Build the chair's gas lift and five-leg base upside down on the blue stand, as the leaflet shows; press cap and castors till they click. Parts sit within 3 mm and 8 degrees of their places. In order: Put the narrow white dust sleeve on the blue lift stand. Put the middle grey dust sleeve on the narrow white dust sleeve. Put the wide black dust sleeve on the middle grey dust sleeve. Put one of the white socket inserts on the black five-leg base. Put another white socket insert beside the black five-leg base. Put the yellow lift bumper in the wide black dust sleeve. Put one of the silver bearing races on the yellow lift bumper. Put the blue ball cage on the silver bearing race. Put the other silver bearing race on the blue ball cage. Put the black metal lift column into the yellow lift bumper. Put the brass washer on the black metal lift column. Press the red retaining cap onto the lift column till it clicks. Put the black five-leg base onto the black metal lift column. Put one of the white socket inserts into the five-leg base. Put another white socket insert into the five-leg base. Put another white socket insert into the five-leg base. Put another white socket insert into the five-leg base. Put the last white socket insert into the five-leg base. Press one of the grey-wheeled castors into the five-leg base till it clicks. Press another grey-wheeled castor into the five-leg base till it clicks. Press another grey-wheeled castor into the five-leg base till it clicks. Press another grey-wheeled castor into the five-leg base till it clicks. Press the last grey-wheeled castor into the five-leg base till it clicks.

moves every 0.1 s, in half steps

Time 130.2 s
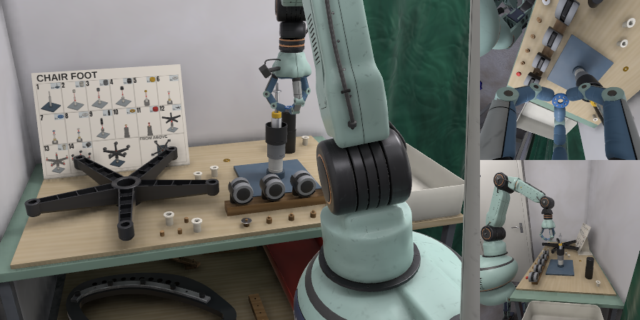C523 R527583521500600499478501597020t500482632i516509632m486508632e527487440

R476432563502500500500
R479438557
R483444552
R486454546
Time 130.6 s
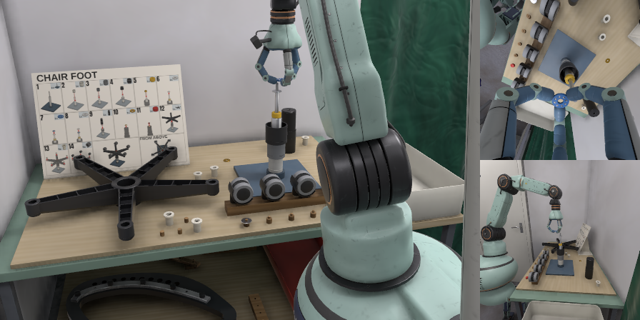C523 R523570533500600500478501597020t500482632i516509632m486508632e527489447

R487466538
R491488527
R495508517
R498510510
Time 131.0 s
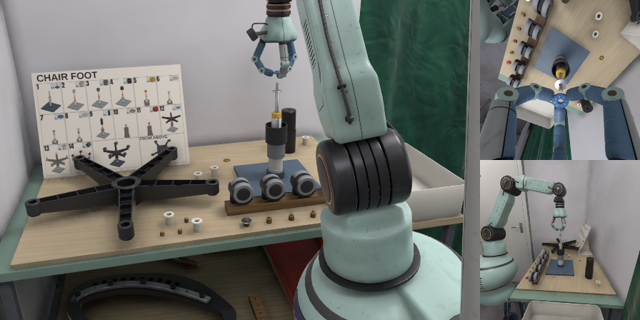C523 R521568538500600499478501597020t500482632i516509632m486508632e527492452

Ri495498497m505500498
hold
hold
R500502498
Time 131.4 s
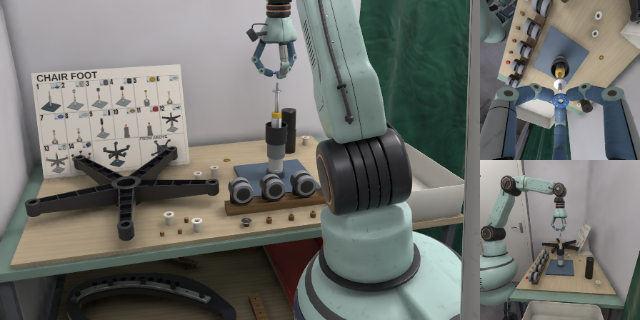C523 R521568539500600500478500597020t500482632i516509632m486509632e527492453

R500508498
R500510498
R500510498
R500510500
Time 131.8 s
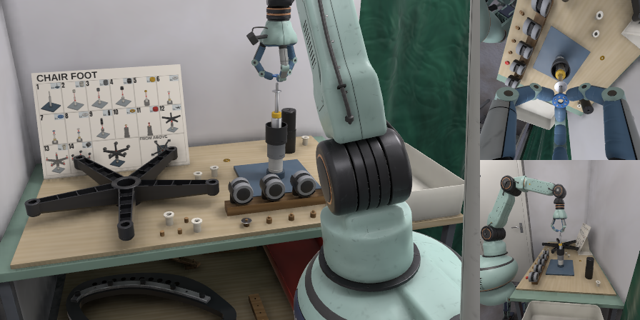C523 R521570538500600500477500597020t500482632i516509632m486509632e527492452

R500512500
R500512500
R500510500
R500510500
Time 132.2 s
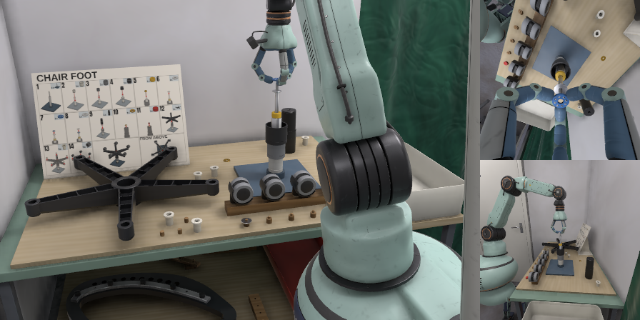C523 R521573538500600500477500597020t500482632i516509632m486509632e526493453

R500508500
R500506500
R500506500
R500506500
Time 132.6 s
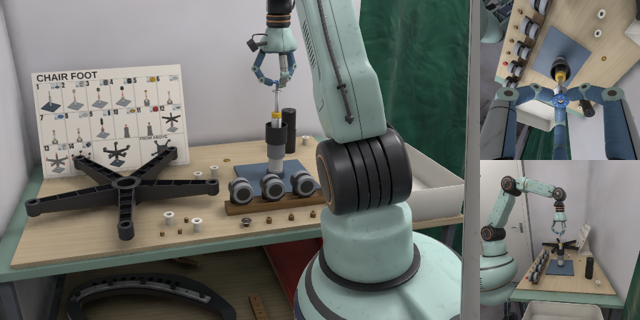C523 R521574538500600500477500597020t500482632i516509632m486509632e526493453

R500508500
R500510500
R500510500
R498510500
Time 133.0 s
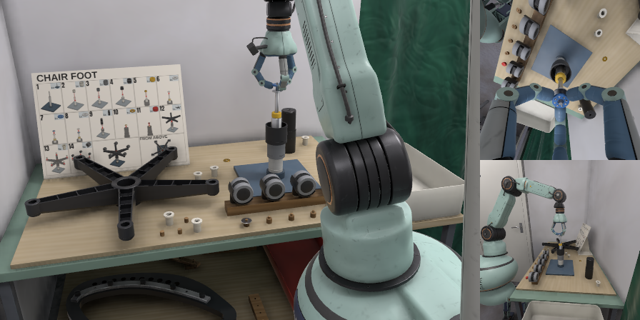C523 R521576538500600500477500597020t500482632i516509632m486509632e526493454

R498510500
R500510500
R500510500
R500508498t500501500i497499499m502499499
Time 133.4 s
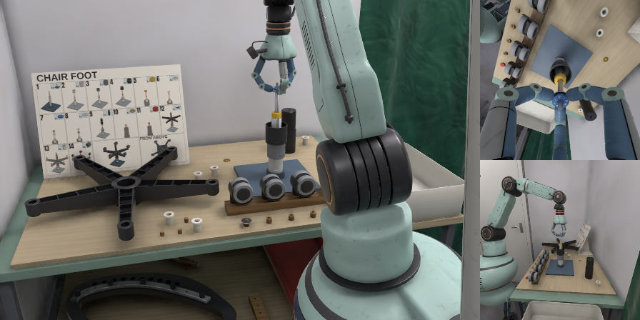C523 R521578538500600500477500597020t500482632i516510632m486509632e526493454

R500504498t500501500i499500500m501500500
Rt500498500i502501500m498501500
R500502500t500495500i504502500m496502500
Rt500495500i504502500m496502500
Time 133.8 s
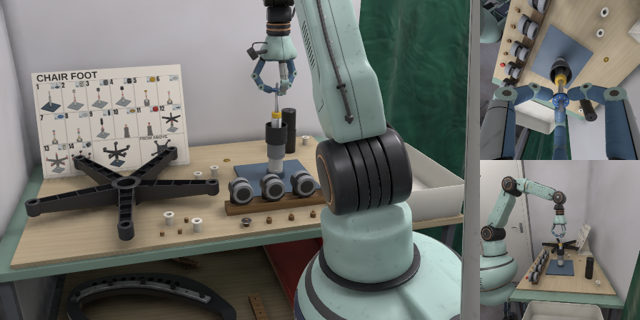C523 R521579538500600500477500597026t500479632i518511632m483510633e526493454

Rm497502500
Rm497502500
Rt500499500
hold
Rm499500500
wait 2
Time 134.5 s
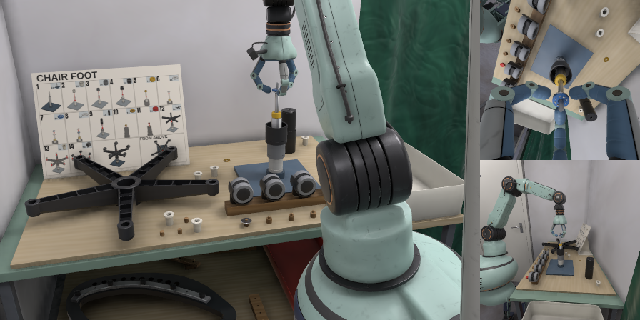C523 R521579538500600500478500597032t500476632i521512632m479512633e526493454

R500480500
R500462498
R503464482
R506476467
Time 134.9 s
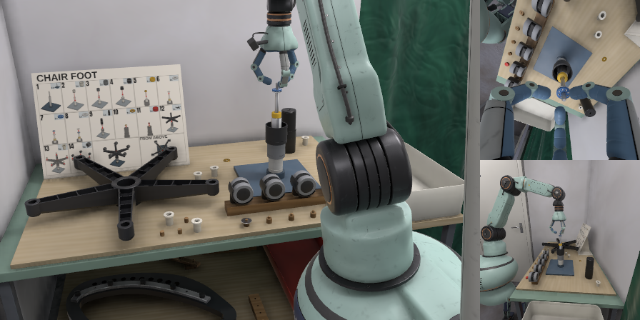C523 R522572536500600500477500597032t500476632i521512632m479512633e526492451

R505498450
R499522437
R487544428
R474558428
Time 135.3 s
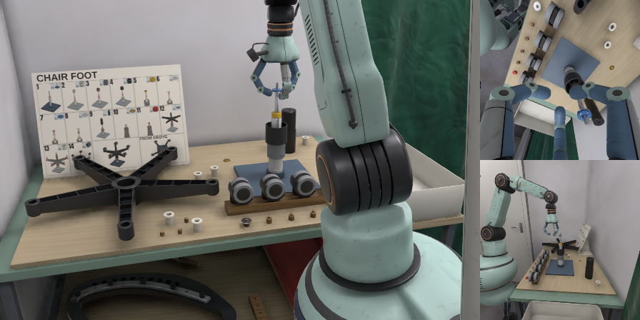C523 R520578522500600500478500597032t500476632i521512632m479512633e526487441

R468566429
R468570429
R468570429
R470568430
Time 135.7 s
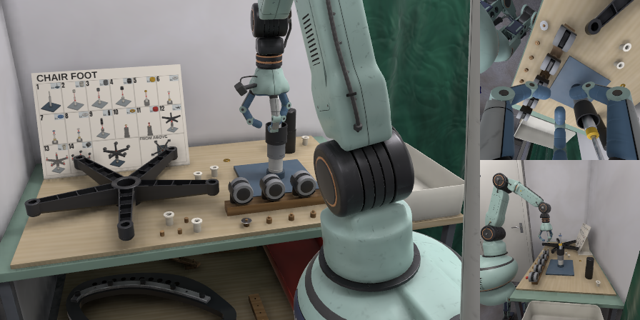C523 R513594506501600500478500597032t500476632i521512632m479512633e523485433

R470570430
R468570431
R467570433
R469570433
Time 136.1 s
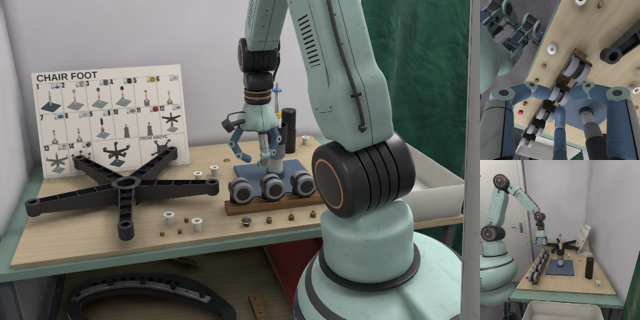C523 R507609490501600500478500597032t500476632i521512632m479512633e520485430

R470568440
R473566446
R479560460
R485554471
